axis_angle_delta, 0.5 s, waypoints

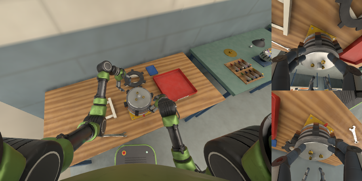R 418 -130 1021, 24 31 -92, -85 52 -5, 58, tips 0 -38 145, 12 37 146, -12 37 146. L 574 57 1023, -26 -30 -92, 66 -75 5, 57, tips 0 38 146, 12 -37 146, -12 -37 146. Base. Camera 101 -2 1736, 52 -2 -85, -3 -100 0

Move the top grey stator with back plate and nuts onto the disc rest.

right position: 0.6 0.0 -5.4; rotation: -0.62 0.10 -0.78 0.7; gripper: 5.8; thumb: 0.0 -0.1 0.0; index: 0.0 0.0 0.0; middle: 0.0 0.0 0.0
left position: 0.3 -0.9 -5.7; rotation: 0.02 0.08 -1.00 1.1; gripper: 5.7; thumb: 0.0 0.0 0.0; index: 0.0 0.0 0.0; middle: 0.0 0.0 0.0
base: 0.0 0.0 0.0
